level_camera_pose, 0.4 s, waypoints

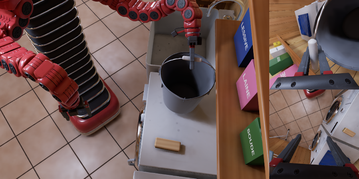R -246 1004 412, 0 100 0, 98 0 20, 80. L 252 1017 662, 2 63 -77, 13 77 63, 20. Camera 2281, -1 88 47, 100 1 0
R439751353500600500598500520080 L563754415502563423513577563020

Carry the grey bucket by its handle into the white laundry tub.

R438751353 L567754458540563433481577561000
